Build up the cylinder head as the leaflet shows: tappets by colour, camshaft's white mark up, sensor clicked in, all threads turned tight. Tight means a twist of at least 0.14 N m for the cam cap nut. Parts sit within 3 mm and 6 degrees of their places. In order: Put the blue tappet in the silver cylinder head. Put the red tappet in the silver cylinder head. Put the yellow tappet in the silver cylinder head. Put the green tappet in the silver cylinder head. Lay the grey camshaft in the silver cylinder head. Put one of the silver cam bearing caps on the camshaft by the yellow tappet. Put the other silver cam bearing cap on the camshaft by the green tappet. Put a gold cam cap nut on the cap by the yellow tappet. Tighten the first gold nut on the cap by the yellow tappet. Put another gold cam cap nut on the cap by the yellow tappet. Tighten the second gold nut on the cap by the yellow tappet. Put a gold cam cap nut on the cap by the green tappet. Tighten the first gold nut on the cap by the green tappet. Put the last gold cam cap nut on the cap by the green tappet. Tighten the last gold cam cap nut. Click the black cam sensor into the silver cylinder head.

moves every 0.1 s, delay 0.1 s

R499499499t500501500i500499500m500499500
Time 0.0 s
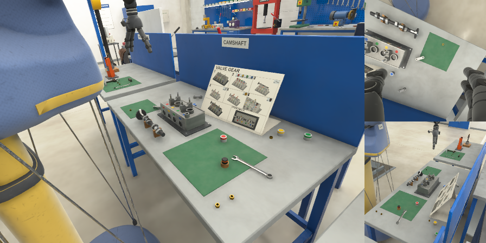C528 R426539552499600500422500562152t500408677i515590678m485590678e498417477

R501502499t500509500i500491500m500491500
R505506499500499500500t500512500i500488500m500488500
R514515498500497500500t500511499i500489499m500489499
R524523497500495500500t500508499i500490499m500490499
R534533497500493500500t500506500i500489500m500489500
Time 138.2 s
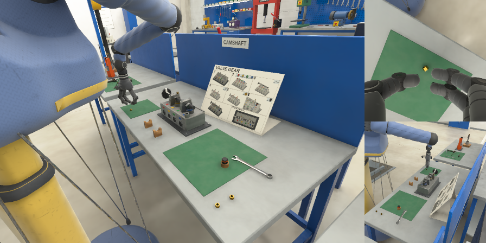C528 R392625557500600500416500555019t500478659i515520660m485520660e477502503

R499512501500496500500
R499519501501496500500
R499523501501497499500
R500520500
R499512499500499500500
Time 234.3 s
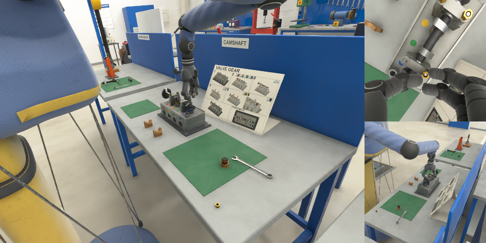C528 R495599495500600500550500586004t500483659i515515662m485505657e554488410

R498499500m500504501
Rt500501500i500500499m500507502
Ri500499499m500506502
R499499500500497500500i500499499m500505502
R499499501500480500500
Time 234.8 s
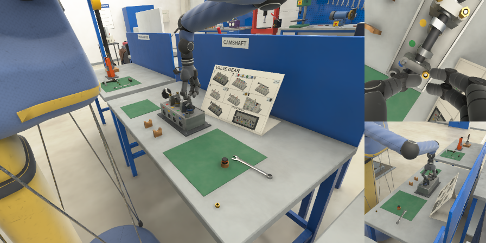C528 R495600495500600500550500587010t500482659i515517661m485514659e554489410

R500499503500461500500m500502501e500491503
R499499504500452500500
R499498503499451500500
R498499503499450500500e499489506
R497499503500451500500
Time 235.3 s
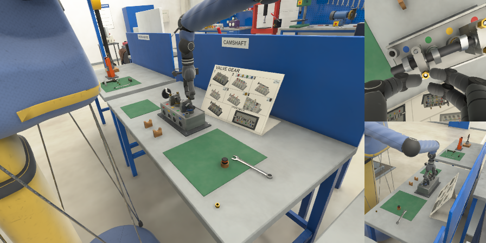C528 R495600497500600500480500598011t500482659i515517661m485516660e554484412

R497498503500451500500e499486506
R497498502500451500500
R496499502500451500500
R496499502500450500500e498488506
R496499501500448500500e498486506
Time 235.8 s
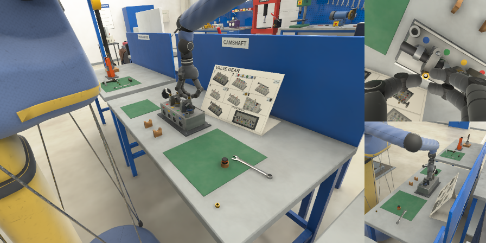C528 R494600498500600500407500536011t500482659i515517661m485516660e552476416

R495498500500449500500e498486506
R495499499500449500500e498485506
R495499499500448500500
R496498499500448499500
R496498498500448500500
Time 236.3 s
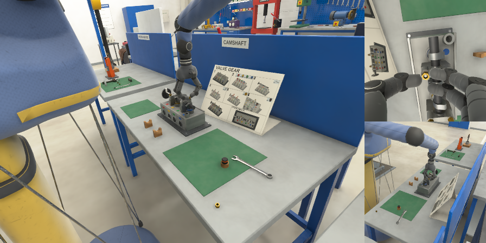C528 R492600498500600500416500445011t500482659i515517661m485516660e551468420

R497498497499448500500e497483506
R497499497500449500500
R497499497500448500500
R498499496500449500500
R499498497500451500500e496483505
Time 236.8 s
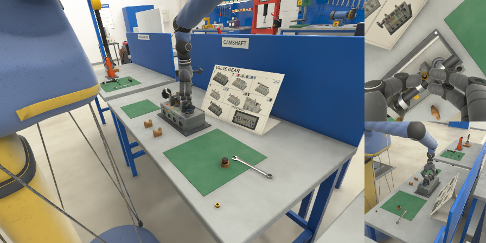C528 R491600496500600500496500400011t500482659i515517661m485516660e549459423

R500499497500451500500
R500498497500450500500
R500498497500450500500
R501499497500450500500e493483508
R502499499500451500500i500495499m500496500
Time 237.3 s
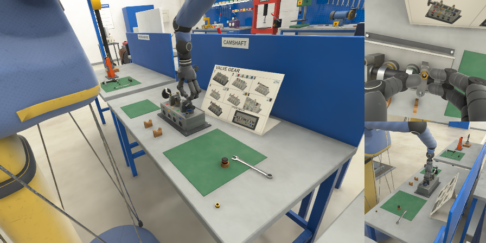C528 R492600495500600500570500429011t500482659i515517661m485516660e547452425

R502498499500451500500i500494500
R502499499500451500500m500495501
R502498500500451499500i500495500m500495500
R502498501500451500500i500500499m500495500e490483510
R501499500499463500500t500503499i500498498m500499499
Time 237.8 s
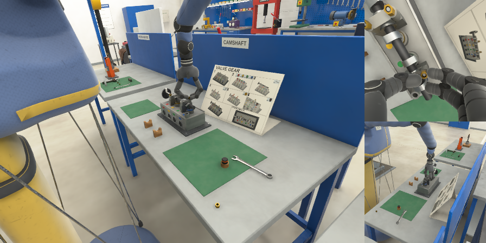C528 R494600494500600500599500512006t500482659i515512661m485509660e544442429

R498499500500499500500t500505497i500496497m500499498
R496499500500532500500t500507496i500493497m500497497
R495499499500548500500m500498498
R495499500500550500500m500498499e509519491
R495499501500550500500i500493496e507519493
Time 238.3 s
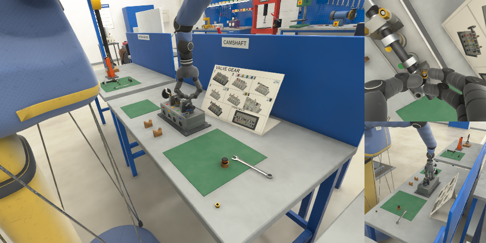C528 R493600494500600500599500485003t500484659i515512661m485506657e544443428

R496499502500550499500t500508496i500491496m500498500e508519492
R496499502500550499500e508520492
R497499503500549500500e507519492
R498499503500550500500
R498499503500549500500
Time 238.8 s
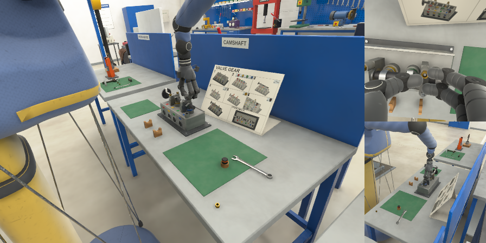C528 R492599495500600500540500408001t500484659i515512661m485504657e548455424

R499499503500550500500e504518495
R499499503500550499500
R500499503500551499500
R500500503501551500500
R501500503501552500500e505518493
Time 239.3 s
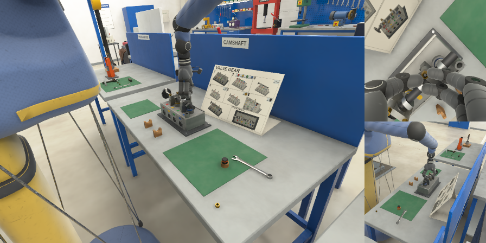C528 R492599497500600500459500409001t500485659i515512661m485504657e550462422

R502499502500552500500
R502500502500551500500i500490495m500499500
R502500502500552500500e503518493
R502499501500552500500
R502499500500552499500e503514493
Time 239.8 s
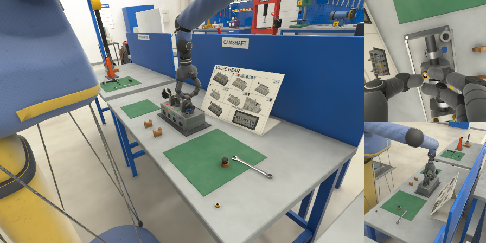C528 R493599498500600500402499481001t500485659i515513662m485504657e551471419

R502500500501551499500
R502499499501551500500
R502499499500550500500e502513493
R502500498500550500500
R501500498500550499500
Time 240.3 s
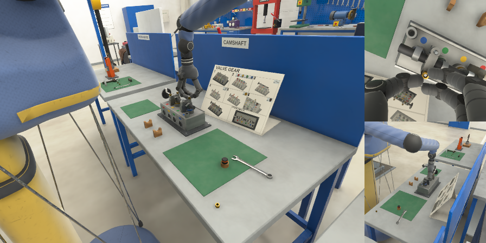C528 R495599498500600500426500567001t500485659i515513662m485504657e553478415

R501499497500549500500e502513492
R501499497500549500500i500488494
R500499497500550500500t500505497i500490495
R499499497500549499500t500502499i500496498e501512494
R499500497500550499500t500499500i500501500
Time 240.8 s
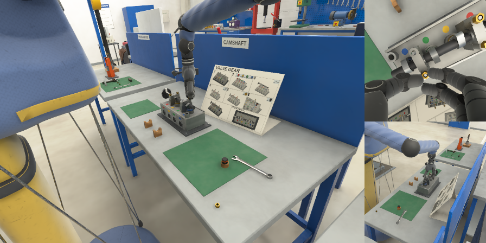C528 R495599496500600500508500600001t500485659i515513662m485504657e554485411

R499500497500540500500t500498500i500502500m500502500
R498499498500522500500t500497500i500504500m500504500
Rt500496500i500504500m500505500
Rt500498500
Ri500501499m500507501
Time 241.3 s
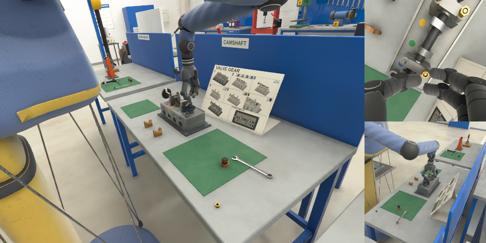C528 R495600495500600500552500585008t500482659i515517662m485508657e554489410

R499499501500490500500t500501500i500499499m500507502
R499499502500471500500i500499499m500506502e500494502
R499499503500457500500i500499499
R499499504500451500500m500502501e500487505
R499499503500451500500e500486505
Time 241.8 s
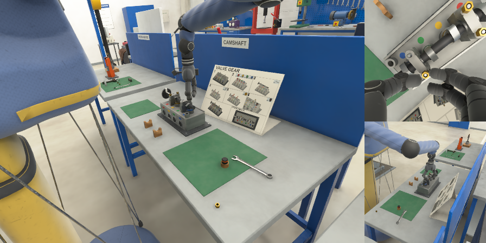C528 R495600496500600500500500600011t500482659i515517660m485515659e554485411

R498498504500451500500
R497499503500450500500
R497499503500450500500
R496499502500450500500e498487507
R496498502500451500500e498486507
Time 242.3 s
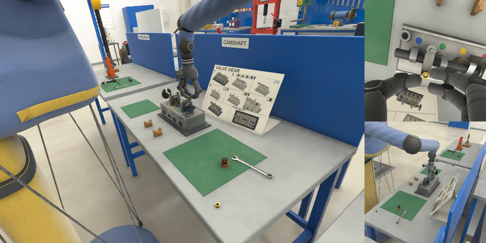C528 R495600498500600500421500561011t500482659i515517660m485516660e553479415

R496498501500450499500e498485507
R495499500500449499500e498488506
R495498500500449500500e498486506
R495498499499449500500
R495499499499448500500
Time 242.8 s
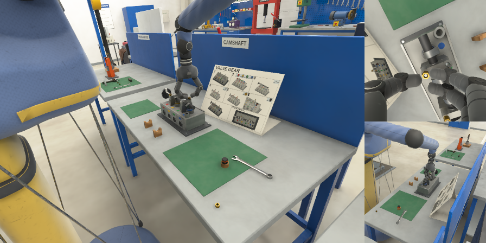C528 R493600498500600500402500482011t500482659i515517660m485516660e552472418

R496499498500448500500e498485505
R496499498500448500500
R497498497500448500500
R497499497499448500500
R498498497500449500500e498484503
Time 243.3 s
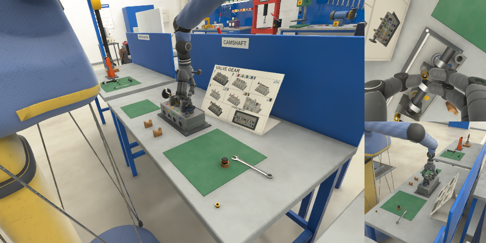C528 R492600497500600500458500409011t500482659i515517660m485516660e550464421

R499498497500449500500
R499499496500450500500
R500499497500451500500e495484506
R500499497500450500500
R500498498500451500500
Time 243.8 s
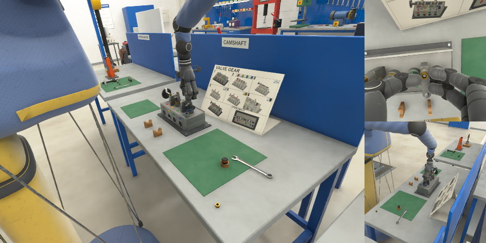C528 R492600495500600500547500412011t500482659i515517660m485516660e548455424

R501499497500451500500
R502498498500450500500t500505500i500495500m500495501e493483507
R502498499499450500500
R502498500499450500500t500500499i500495500m500495500
R503499500500451500500t500499499i500498500m500494500
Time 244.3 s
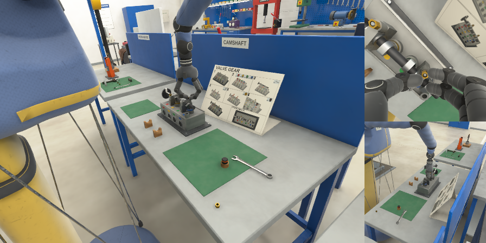C528 R493600494500600500599500483006t500484660i515513661m485512661e545445428

R503499500500452500500t500503498i500498499m500499499e491484509
R500499500500476500500t500507497i500497498m500498498
R497499500500514500500t500508496i500494496m500497497
R496499500500541500500
R496499501500550500500t500508496i500492496m500497498
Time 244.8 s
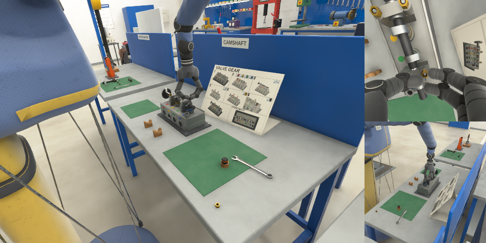C528 R494600494500600500599500514003t500485659i515513661m485507658e542440430

R496499502500551500500m500498499e508520492
R496499502501551499500e507518493
R497499503500551499500e507520493
R498499504500551500500
R498499504500552500500
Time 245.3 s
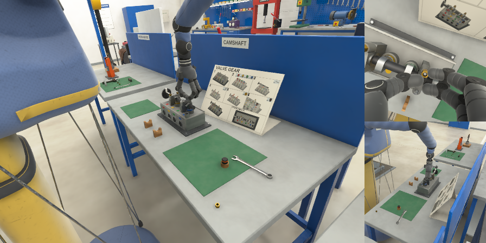C528 R492600495500600500572500431001t500485659i515514661m485505657e546450426

R499499504500551499500e506519493
R500499504500551499500e505517494
R501499504500551499500e504517495
R502499503500552500500e505519492
R502499503501553500500
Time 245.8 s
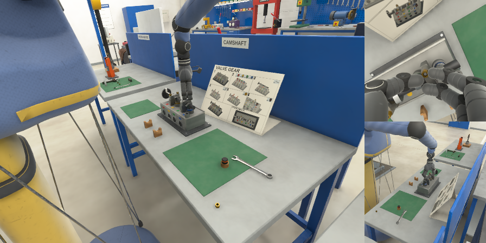C528 R491600497500600500489500401001t500486659i515514661m485505657e549459423

R503499502501552500500
R503499502500553500500e504517494
R503499501500554500500
R503500500500554499500
R503500499500553499500i500489494m500499500e503517493
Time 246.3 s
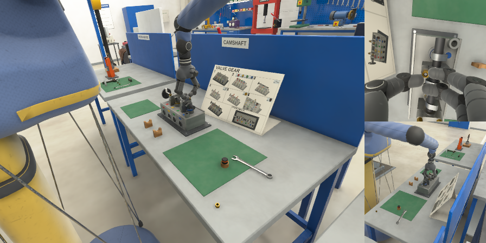C528 R492599499500600500409500460001t500486659i515514662m485505657e551470419

R503500499500553500500
R503500498500553500500
R502500497500553500500e503518491
R502500497500552500500
R501500497500550500500
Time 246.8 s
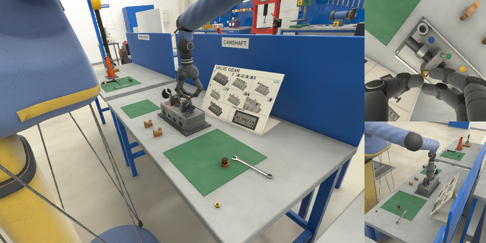C528 R495600498500600500413500550001t500486659i515514662m485504657e553478415

R501500496500551500500e502515492
R500500496500551500500e502511493
R499500496500551500500
R499499496500550500500
R498499496500551500500t500505497i500492496
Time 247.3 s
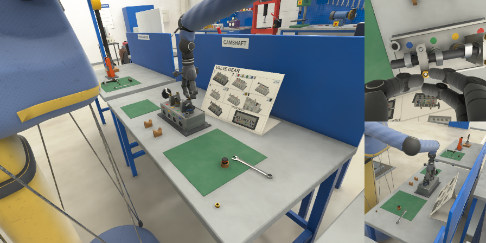C528 R496600497500600500478500597001t500486659i515514662m485504657e554483412

R497499496500551500500t500501499i500498499e500514494
R497499497500549500500t500499500i500501500m500501500e500511495
R497499498500534500500t500497500i500503500m500503500
Rt500496500i500504500m500504500
Ri500504500m500505501
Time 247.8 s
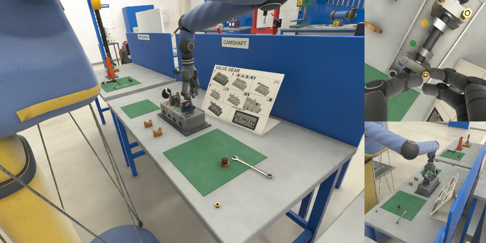C528 R495600495499600500551500586004t500484659i515516662m485506657e554489410

Rt500499500i500500499m500508502
Rm500507502
Rm500505502
R499499501500493499500i500499499m500503501
R499499502500474499500m500502501
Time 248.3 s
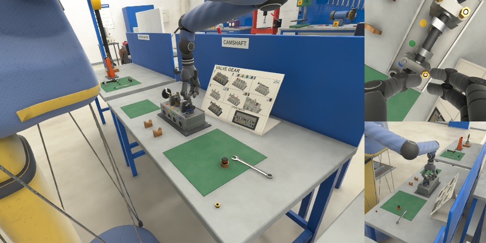C528 R495600495500600500548500588011t500482659i515517661m485515659e554489410

R499499503500458500500
R499499503499452500500e500488505
R499499503499451500500
R498498504500450500500
R497499503500450500500e499487506
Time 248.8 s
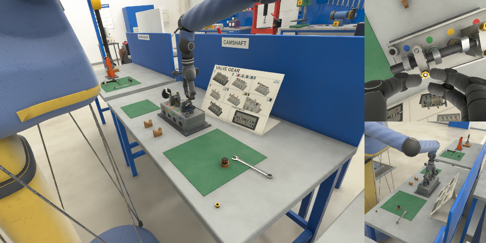C528 R495600497500600500466500594011t500482659i515517660m485516660e553483413

R497498502500450500500
R496498502500450500500
R496499502500451500500
R496499502500450500500e498486507
R496499501500449500500
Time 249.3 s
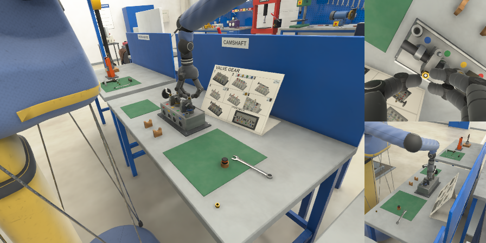C528 R494600498500600500408500540011t500482659i515517660m485516660e553478415

R495498500500448499500
R495498499500448499500
R495499498499448500500e497485507
R496499498499449500500
R496498498500449500500
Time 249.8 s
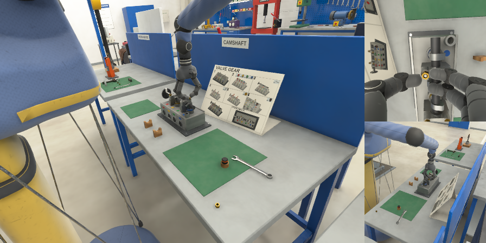C528 R492600498500600500420500440011t500482659i515517660m485516660e551468420

R496498497500448500500e498484504
R497498497500449500500e497483505
R498499497500449500500
R499499497500449500500
R499499497500451500500e496484505
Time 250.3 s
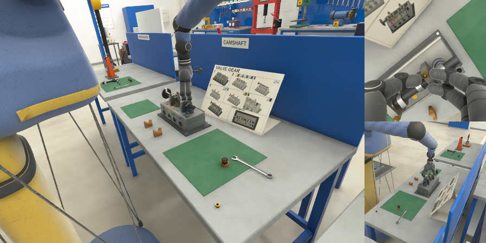C528 R492600496500600500492500400011t500482659i515517660m485516660e550461422

R500499497499450500500
R500498497499450500500
R500498498500451500500
R501499497500451500500e496484504
R502499498500450500500t500506499i500495500m500495500
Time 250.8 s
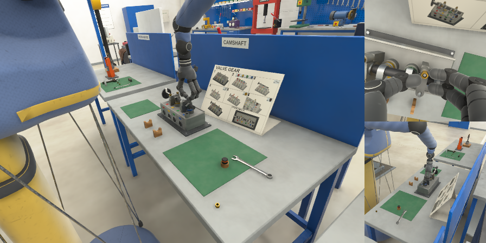C528 R492600495500600500574500433011t500482659i515517660m485516660e547452425

R502498499500451500500
R502499499500451500500t500500499i500495500m500495500e492483508
R503499500500451500500t500499499i500495500m500495500
R503499500500450500500t500501499i500499500m500501500
R500499500500472500500t500510495i500495496m500496497
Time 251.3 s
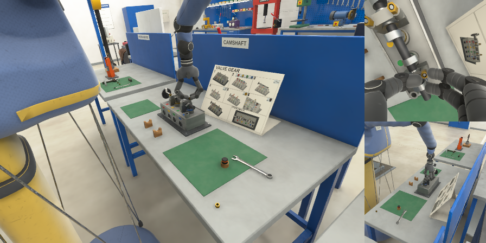C528 R494600495500600500599500517005t500483659i515512661m485509660e543442429

R498499499500511500500t500517490i500489492m500490493
R496499500500540500500t500522485i500483489m500485491
R497499500500551500500t500520486m500489494
R497499501500553500500t500521486i500480489e508519492
R497499502500552500500i500479489m500494498
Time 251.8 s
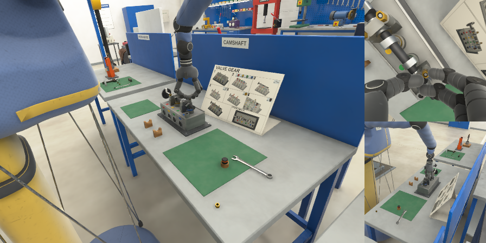C528 R493600494499600500598501478000t500486659i515514660m485499654e545445427

R498499502500552499500t500522485i500479488
R498499502500552499500i500478488m500494497
R499500503500553500500e506520493
R500500503500552500500t500522484i500477487m500493496
R500500502500552500500
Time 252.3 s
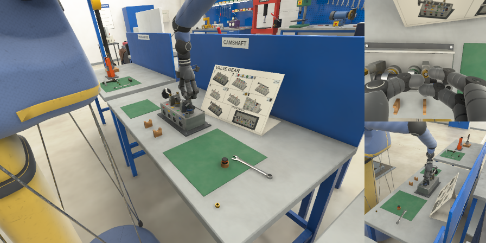C528 R491600496500600500541500409000t500487660i515514661m485499655e548454424

R501500502500552500500e505519493
R501500502500553500500
R502500502500553499500
R502500502500553500500
R502500501500552500500
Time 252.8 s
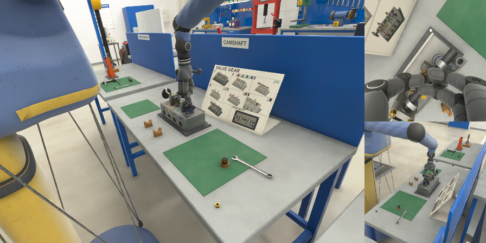C528 R491599498500600500451500413000t500487660i515514662m485498655e550463422

R502500500500552500500e503515494
R502500500500552499500t500523484i500476486m500493495
R502500499500552499500
R502500499500552500500
R502500498500551500500e503518491
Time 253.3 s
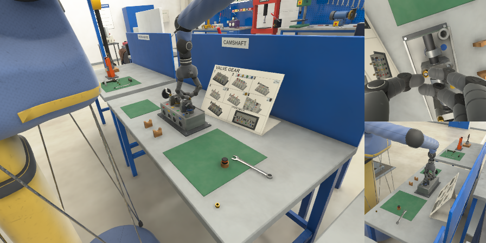C528 R493599499500600500401500488000t500487661i515514662m485498656e551472419

R502500497500551500500
R501501497500552500500t500523483i500474485m500492495e503514491
R501501497500552500500
R500501497500552499500
R499501497500551499500
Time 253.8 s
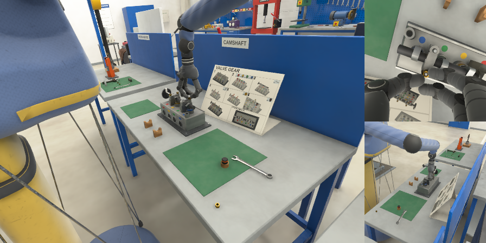C528 R495599498499600500431500572000t500487661i515514662m485498656e553479414

R499501497500550500500e502513492
R499501497500549500500
R498501497500550499500
R498501497500550499500
R497501497501550500500e501514492
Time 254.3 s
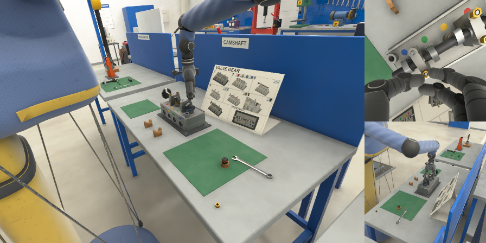C528 R496599496500600500514500599000t500487661i515514663m485498656e554486411

R497501498501547500500
R497500499500531500500
hold
hold
hold
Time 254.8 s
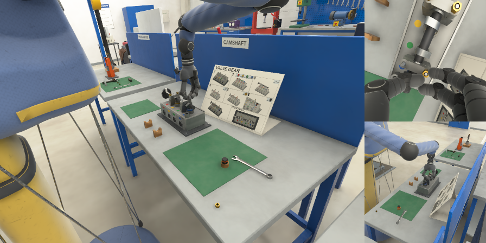C528 R495599495500600500562500578000t500487661i515514663m485498656e554490409

Rt500512492i500486492m500496497
Rt500500499i500499500m500499500
Rt500498500i500501500m500501500
Rt500497500i500503500m500503500
R499500500t500496500i500505500m500504500
Rt500494499i500507499m500514501
Rt500496499i500503499m500514503
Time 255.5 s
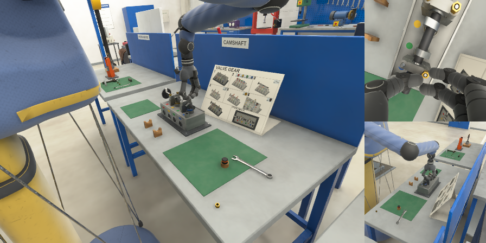C528 R495600495500600500562500578002t500484661i515516663m485501656e554491409

Rt500499498i500499498m500512503
hold
Rt500501499
R499499501500490500500m500502501
R499499502500471500500i500499499
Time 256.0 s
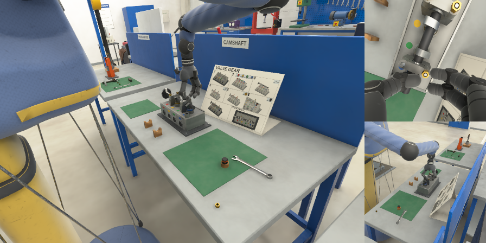C528 R495600495500600500561500579013t500481659i515518661m485516659e554490409

R500499503500457500500e500489504
R500499503500452499500
R499498504500451499500
R498499502500462500500
R498498502500481500500
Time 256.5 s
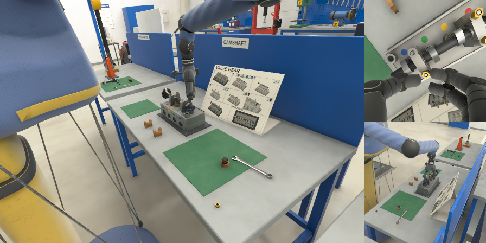C528 R496600497500600500487500599013t500481659i515517660m485517660e553485412

hold
hold
hold
R498499500500499500500e500494502
R497499501500498500500t500504500i500496500m500496500e500488504
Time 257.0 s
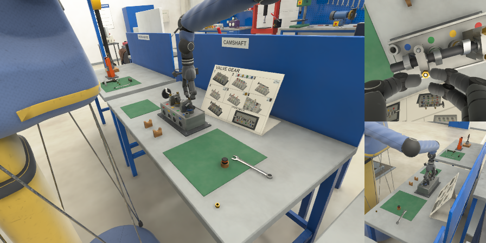C528 R495600497500600500478500598013t500481659i515517660m485517660e553485412

Rt500505500i500495500m500495500e500491503
Rt500505500i500495500m500495500
Rt500499499i500495500m500495500
Rt500499499i500499500m500495500
Rt500501499m500499500
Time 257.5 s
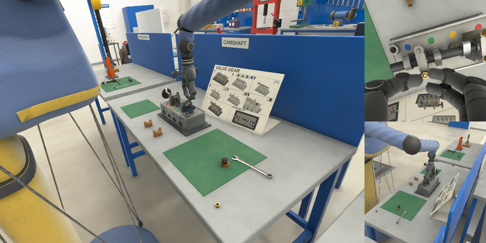C528 R495600497500600500477500597005t500483659i515512661m485510660e553481413

Rt500509496i500494496m500496497
Rt500516491i500488493m500491494
Rt500516490i500487492m500490494
R499499501500505500500t500517488i500484491m500492495e500492502
R499499501500510500500t500519487i500482489m500495497e499482506
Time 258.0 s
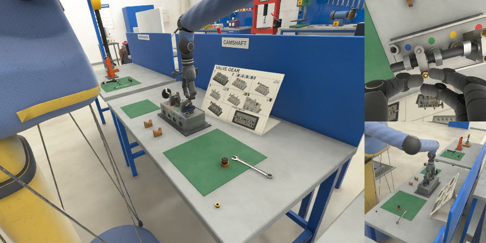C528 R495600497500600500477500597000t500485659i515514661m485501654e553481413

R499499501500512500500t500519486i500481488m500496497e499479506
R499499501500513500500t500521485i500479488m500494497e499481505
R499499501500513500500i500478488
R499499501500513500500
R499499501500513500500
